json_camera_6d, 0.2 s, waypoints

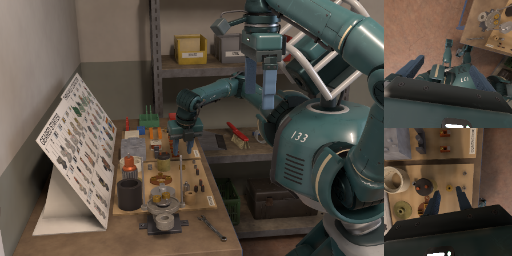R -33 77 1496, -11 78 62, 95 -11 30, 38. L 129 -65 848, 1 95 32, -14 -32 94, 110. Base. Camera 625, -1 -95 -32
{"right": {"position": [-0.033, 0.077, 1.496], "rotation": [-0.304, -0.614, 0.728, 0.947, -0.110, 0.302], "gripper": 0.038}, "left": {"position": [0.129, -0.065, 0.848], "rotation": [-0.990, 0.053, -0.128, -0.139, -0.316, 0.939], "gripper": 0.110}, "base": [0.000, 0.000, 0.000]}

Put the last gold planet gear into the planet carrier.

{"right": {"position": [-0.033, 0.081, 1.497], "rotation": [-0.301, -0.615, 0.729, 0.948, -0.109, 0.299], "gripper": 0.038}, "left": {"position": [0.129, -0.065, 0.848], "rotation": [-0.990, 0.054, -0.128, -0.138, -0.311, 0.940], "gripper": 0.110}, "base": [-0.001, 0.000, 0.000]}
